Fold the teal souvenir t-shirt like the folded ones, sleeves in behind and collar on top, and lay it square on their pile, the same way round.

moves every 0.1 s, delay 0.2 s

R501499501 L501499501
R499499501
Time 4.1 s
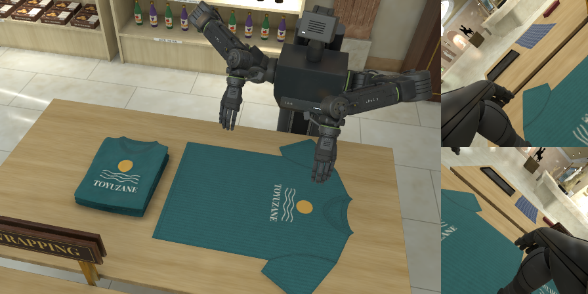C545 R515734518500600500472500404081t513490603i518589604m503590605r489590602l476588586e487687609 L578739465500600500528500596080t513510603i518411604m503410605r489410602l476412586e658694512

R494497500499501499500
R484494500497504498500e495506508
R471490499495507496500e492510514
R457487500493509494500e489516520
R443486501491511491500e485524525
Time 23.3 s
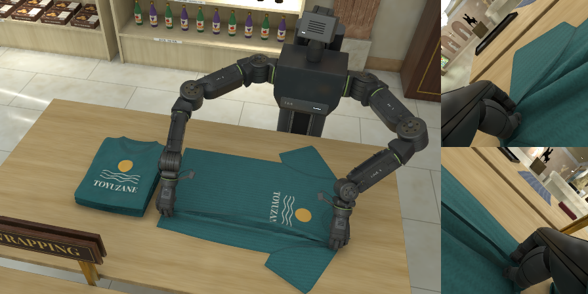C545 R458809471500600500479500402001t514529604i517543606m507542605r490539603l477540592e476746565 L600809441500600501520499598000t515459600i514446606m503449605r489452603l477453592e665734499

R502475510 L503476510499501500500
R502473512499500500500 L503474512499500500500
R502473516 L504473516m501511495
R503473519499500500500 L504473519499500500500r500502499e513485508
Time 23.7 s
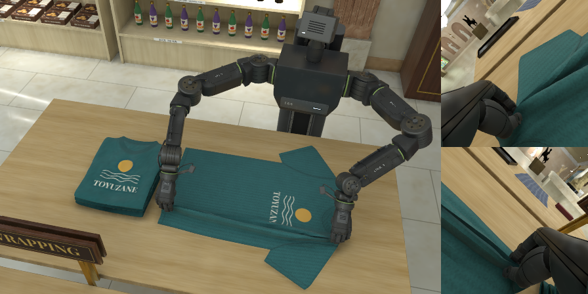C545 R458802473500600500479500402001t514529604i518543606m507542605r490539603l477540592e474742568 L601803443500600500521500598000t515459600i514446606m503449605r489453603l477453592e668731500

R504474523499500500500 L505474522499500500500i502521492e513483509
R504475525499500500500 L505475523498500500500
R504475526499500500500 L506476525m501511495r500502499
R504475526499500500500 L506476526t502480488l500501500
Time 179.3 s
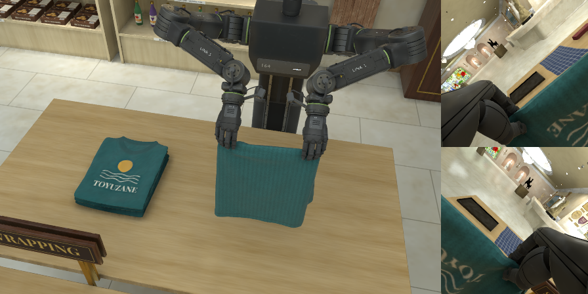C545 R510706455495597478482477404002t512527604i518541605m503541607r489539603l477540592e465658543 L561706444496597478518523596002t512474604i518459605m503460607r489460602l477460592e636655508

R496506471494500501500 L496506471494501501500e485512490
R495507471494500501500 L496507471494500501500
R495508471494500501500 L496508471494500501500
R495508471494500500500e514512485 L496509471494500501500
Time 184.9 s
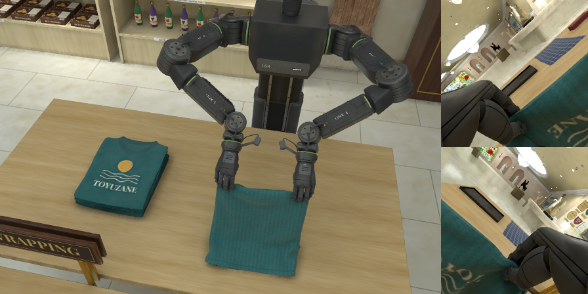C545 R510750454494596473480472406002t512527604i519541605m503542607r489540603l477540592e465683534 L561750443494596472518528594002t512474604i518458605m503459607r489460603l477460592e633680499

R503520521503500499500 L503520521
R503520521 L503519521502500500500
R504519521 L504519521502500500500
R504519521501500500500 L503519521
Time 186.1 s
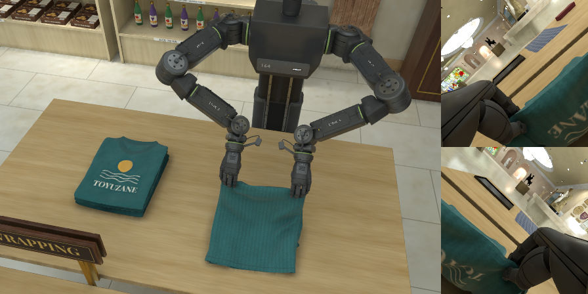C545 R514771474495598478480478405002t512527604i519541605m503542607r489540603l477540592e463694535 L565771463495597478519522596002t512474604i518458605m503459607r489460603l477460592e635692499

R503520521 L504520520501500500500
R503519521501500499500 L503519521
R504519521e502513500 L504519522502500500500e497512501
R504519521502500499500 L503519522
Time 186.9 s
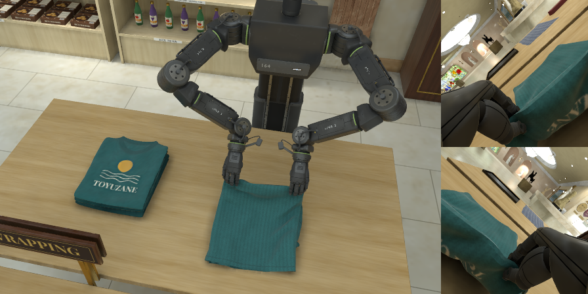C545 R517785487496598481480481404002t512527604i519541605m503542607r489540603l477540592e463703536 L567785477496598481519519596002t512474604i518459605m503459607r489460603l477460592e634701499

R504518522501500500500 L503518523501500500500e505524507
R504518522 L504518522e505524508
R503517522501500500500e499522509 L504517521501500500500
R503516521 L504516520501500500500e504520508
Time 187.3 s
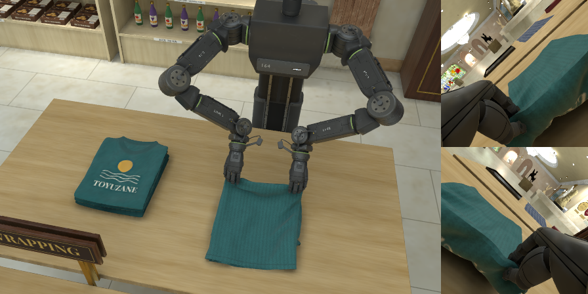C545 R518791494496598482480482404002t512527604i519541605m503542607r489540603l477540592e464709537 L568791484496598482519518596002t512474604i518459605m503459607r489460603l477460592e635708501

R503515520501500500500 L503515520e506522510
R503514518e499518510 L502513518501500500500e506521510
R503512517501500500500e497520513 L503513517e506520510
R502511515e496520514 L503511515e506518510
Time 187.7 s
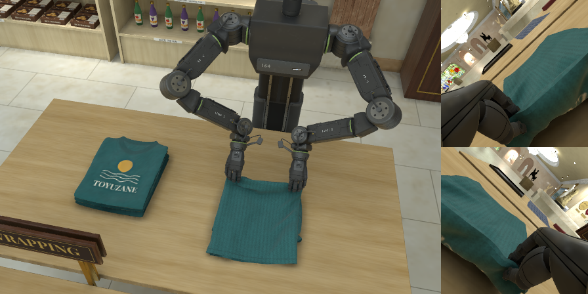C545 R520797501496599483480483404002t512527604i519541605m503542607r489540603l477540592e464715540 L570797491496598483519517597002t512474604i518459605m503459607r489460603l477460592e636715503

R502510513e497517513 L502510513e506516509
R502508511e498514511 L502508512
R502507510e498512510 L502507510
R501505508 L502506509501500500500e502508505
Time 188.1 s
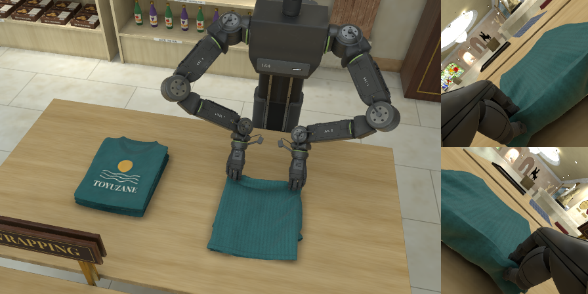C545 R521801506496599484480484403002t512527604i519541605m503542607r489540603l477540592e463722544 L571801496496599484519517597002t512474604i518459605m503459607r489460603l477460592e639722507

R501504507501500499500 L501504507e504508506
R501503505 Le505509507
R501502504 L500501504
R500501503500500500500 L500501502
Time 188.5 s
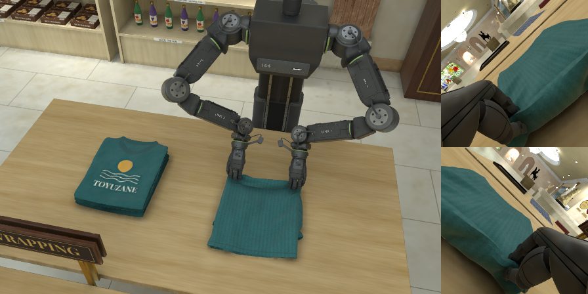C545 R521803509496599484480484403002t512527604i519541605m503542607r489539603l477540592e463725547 L571803498496599484519516597002t512474604i518459605m503459607r489460603l477460592e640724509

hold
hold
hold
hold
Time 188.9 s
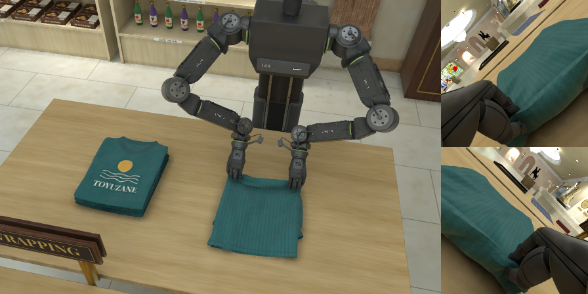C545 R521803510497599485480484403002t512527604i518541605m503542607r489539603l477540592e463725547 L571804499496599485519516597002t512474604i518459605m503459607r489460603l477460592e641726510

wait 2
R501499502501500500500t504532484i497483491m501490493r500502500l499502501 L501499502501500499500t504469486i497517491m501509494r500499500l499497500
R501499503502500500500t502513495i499501499m500506498r500509501l497511502 L501499503t502487496i500499499m500492500r499490501l497487502
R501499504502500500500t500489500i500522501m499521499r500527501l498528501 L501499504502500499500t500510500i500478501m500477499r499473501l498473501
R501499504503500500500t500479500i500527500m498525499r499530500l501529499 L501499504503500500500t500519500i500472500m500473499r501472500l501470499
R500499504503500499500t500474501i499523499m499522499r500523499 L501498504503500500500t500524500i499476499m501478498r501481499l502480499
R500498504503500499500t500484500i499515498m500514499r501510498 L502498504503500500500t500515500i499485499m500487499r502491498l501489498
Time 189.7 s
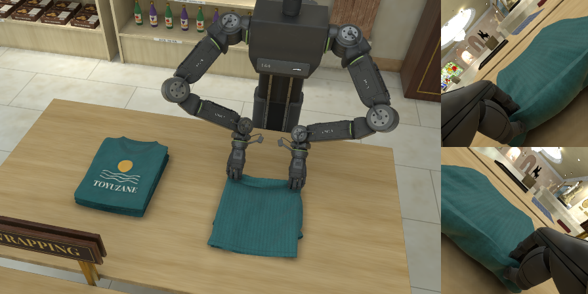C545 R522803510497599486480486403007t513529603i518547606m504549606r489549604l474551594e463725547 L572804500497599486519514597007t513472604i519453606m503451607r488450604l474449594e641726510

R501498504503500499500t500495499i499506499m500506499r501503499l501504499 L502498504503500499500t500505500i499494499r501495499l501496499
R501499504503500500500t500501500i500502500m500502500 L501499504503500499500i500498500
R501499504503500500500l500502500 L501499504503500499500l501498499
R501499504503500500500 L501499504503500499500
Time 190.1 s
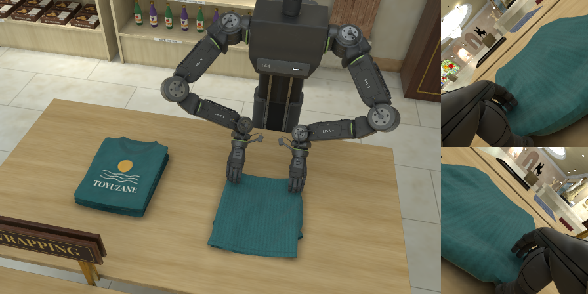C545 R522803511498599490480489403053t513506604i517572605m503571605r489571602l477572592e462725547 L572803501498599489519511598052t513494604i518429605m503429605r489430602l476428593e641725510

R500499504503500499500 L501499504503500500500l501501500
R500499504503500499500 L501498504503500500500l499497499
R500499504503500500500 L501498504503500500500l500501500
R500499504503500500500 L501498504503500499500l499495498
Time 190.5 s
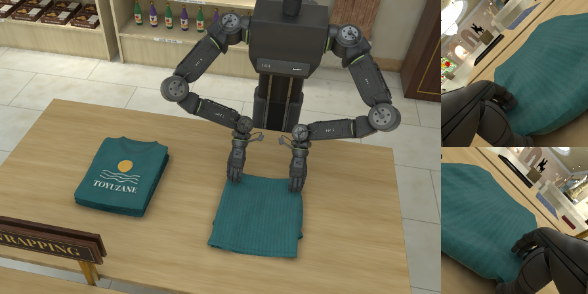C545 R522803513498600493480493402052t513507605i518572605m503572605r489572602l477574592e462724547 L573803502499600493520507598052t512493604i518428605m503428605r490428602l478430593e642725510

R501499503503500500500 L501499504503500499500
R501498504 L502498504503500499500
R501494505503500499500 L502495505503500500500
R501490506 L502490506503500500500l500501500
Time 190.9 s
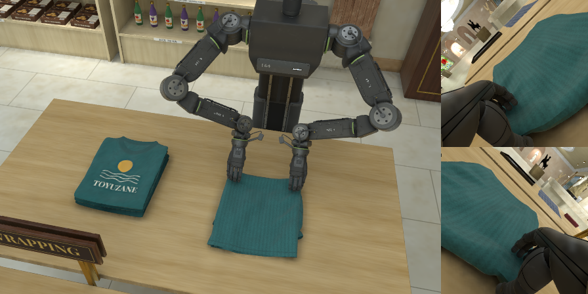C545 R522803514499600497480497402052t513507605i518572605m503572605r489572602l477574592e461724547 L573803503500600497519503598052t512493604i518428605m503428605r490428602l478430593e642724509

R501484506503500499500e496489497 L501485506503500499500l499497499
R501480505503500500500 L500479505
R499474501 L501474501502500500500
R498470498 L501470497501500500500
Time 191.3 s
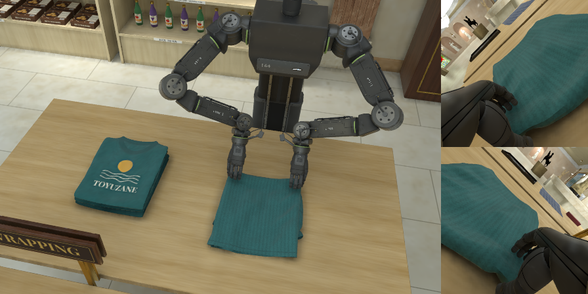C545 R523800515500600500480500402052t513507605i518572605m503572605r489572602l477574592e460722547 L574800505500600500520500598052t512493604i518428605m503428605r490428602l478432593e644722509

R495466491 L502467491e508478495
R494465485 L501465484l500501500e508475494
R491463477499500500500 L501463476499500500500l499497499e508472494
R490463470498500500500 L501463469498500500500e508472495
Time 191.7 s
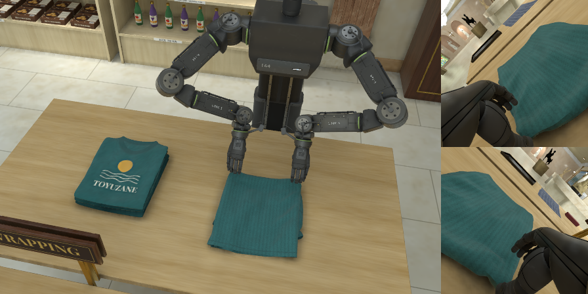C545 R522791515500600502480502402052t513507605i518572605m503572605r489572602l477574592e458716547 L574791504500600502520498598052t512493604i518428605m503428605r490428602l478430593e646717508

R489465464 L499464462e506472495
R488468459 L499468457e504473495
R487472454 L498472452e501476495
R486475451 L498475449e498479495
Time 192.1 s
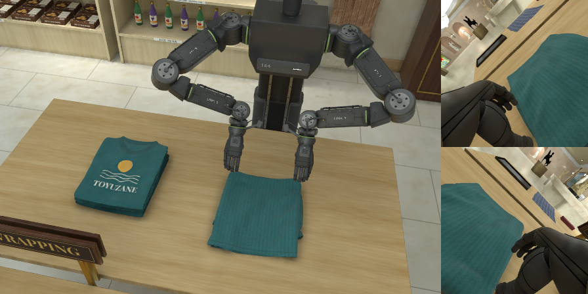C545 R518779505500600500480500402052t513507605i518572605m503572605r489572602l477574592e454707547 L574779494500600500520500598052t512493604i518428605m503428605r490428602l478430593e649708506

R486479449 L498479448e494482494
R487484450 L497484448
R488488452e510489488 L497488450
R489492455 L498492453
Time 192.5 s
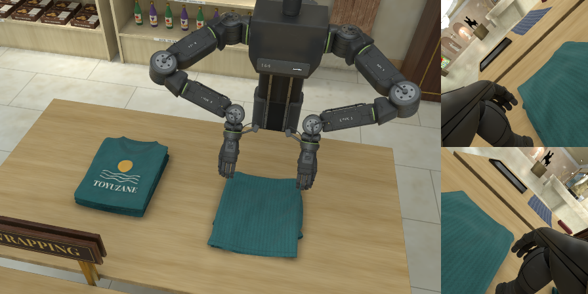C545 R513770489500600500480500402052t513507605i518572605m503572605r489572602l477574592e454700545 L572770477501600500520499598052t512493604i518428605m503428605r490428602l477430593e648700504

R489494459 L498494457
R491496464 L498496463
R492497470 L498498470
R494499477 L498499477
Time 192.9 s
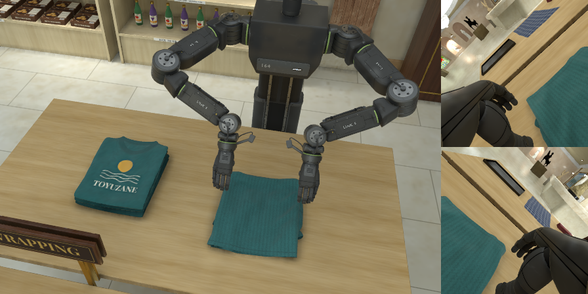C545 R508767473500600501480501402052t513507605i518572605m503572605r489572602l477574592e457697541 L570767461501600501520499598052t512493604i518428605m503428605r490428602l477430593e645698502

R496499486 L499499485
R498499492 L499499492
R500499497 L500499497
hold
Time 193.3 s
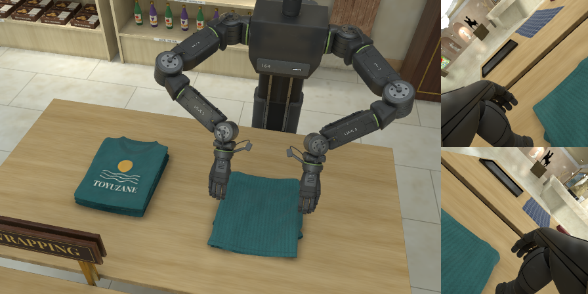C545 R505767464500600500480500402052t513507605i518572605m503572605r489572602l477574592e460697539 L569767452500600500520499598052t512493604i518428605m503428605r490428602l477430593e641698501

hold
hold
R500501499 L499502499
R500504496 L498504497e492501497
R500509490 L496509492e488504496
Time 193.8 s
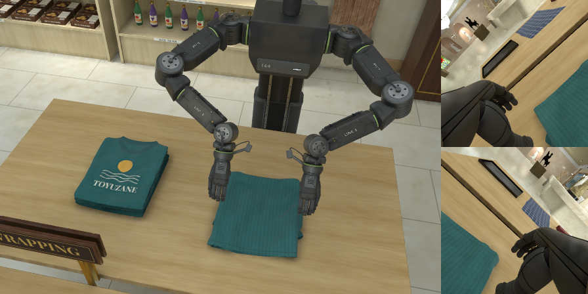C545 R505767463500600500480500402052t513507605i518572605m503572605r489572602l477574592e460697538 L569767450500600500520500598052t512493604i518428605m503428605r490428602l477430593e641698501

R500514486 L494514488e484506495
R501520482500499500500 L491519485
R501523480e520512487 L490523483
R501525479 L490525483
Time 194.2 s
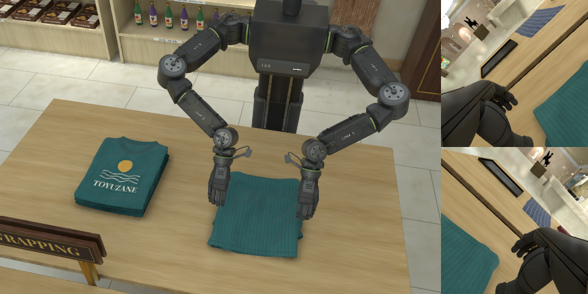C545 R505770460500600500480500402052t513507605i518572605m503572605r489572602l477574592e462699537 L567771447501600500520500598052t512493604i518428605m503428605r490428602l477430593e638699500

R501526480 L491527484
R501527483 L493527486
R501527486499499500500 L494527488499499501500
R500528489 L495528491
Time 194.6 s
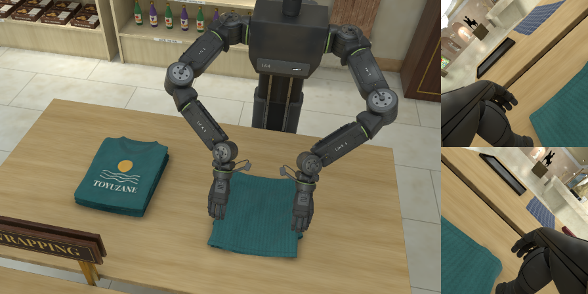C545 R505779452500600501481501402052t513507605i518572605m503572605r489572602l477574592e468703532 L564779441501600501520499598052t512493604i518428605m503428605r490428602l477430593e630704499

R500528492 L496528494
R500529495 L497529497
R500529498 L499529499
R501530500e518518498 L500530500
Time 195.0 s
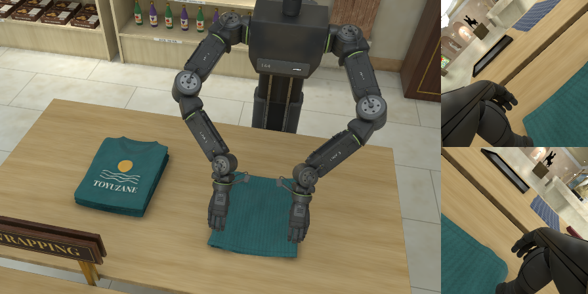C545 R505789448500600500482500402052t513507605i518572605m503572605r489572602l477574592e474710530 L562789438500600500519500598052t512493604i518428605m503428605r490428602l477430593e624711500

R500530501 L500530501e481517504
R500528501 L501529501e482517505
R500526502 L500525501
R500520502 L500519501
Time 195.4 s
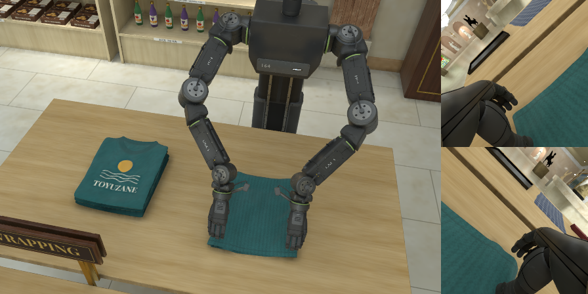C545 R505799447500600500482500402052t513507605i518572605m503572605r489572602l477574592e480716529 L561799437500600500519500598052t512493604i518428605m503428605r490428602l477430593e619717501

R501513502 L500513502
hold
R500502502
hold
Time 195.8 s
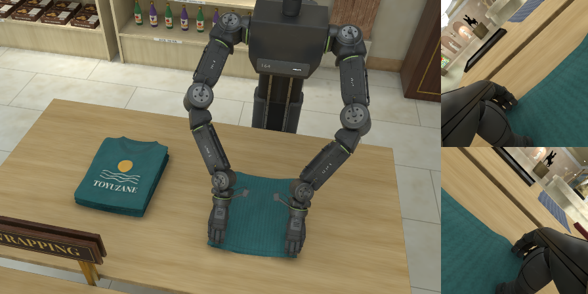C545 R505806448500600500482500402052t513507605i518572605m503572605r489572602l477574592e484721529 L561806437500600500519500598052t512493604i518428605m503428605r490428602l477430593e615721503

hold
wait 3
R501500501 L500500501
L500501501t501499500
R501501502 L500502501
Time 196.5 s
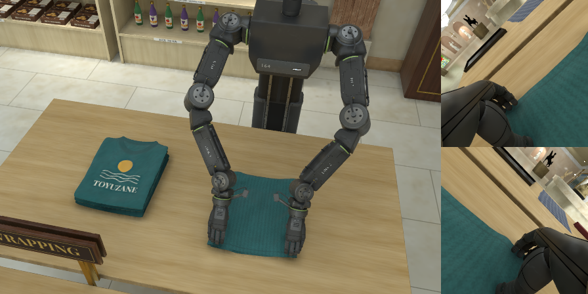C545 R505807448500600500481500402052t513507605i518572605m503572605r489572602l477574592e484721529 L561806437500600500519500598052t512493604i518428605m503428605r490428602l477430593e614722503

L501502502
R500500502 L501502502
R500500501 L501502502
R500501501 L500502501
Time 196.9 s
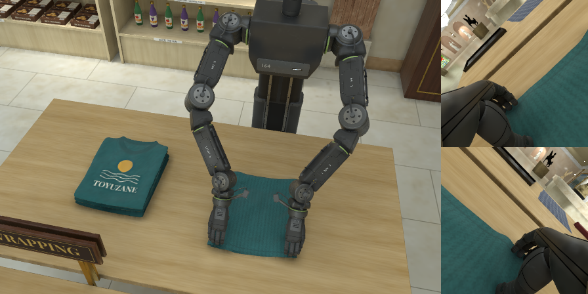C545 R505807448500600500481500402052t513507605i518572605m503572605r489572602l477574592e485722529 L561807437500600500519500598052t513493604i518428605m503428605r490428602l477430593e614722503

hold
L500501501t500500501
R500500502
R500501502
